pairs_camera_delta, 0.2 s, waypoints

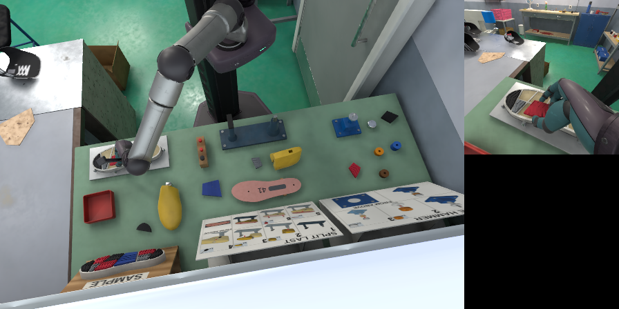R -446 14 1168, -49 42 77, -21 -91 36, 20, tips 15 21 124, 15 69 125, 6 44 66, -10 41 59, -21 40 54. Base. Camera 1999, -6 -35 -93

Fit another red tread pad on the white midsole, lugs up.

position x=-24 y=+8 z=+14 rotation rx=+0.1 ry=+1.3 rz=-0.5 grip=-15 thumb thumb_x=+1 thumb_y=+10 thumb_z=-1 index index_x=+1 index_y=-9 index_z=-2 middle middle_x=+0 middle_y=+0 middle_z=-2 ring ring_x=+0 ring_y=+1 ring_z=-1 little little_x=+0 little_y=+0 little_z=-1
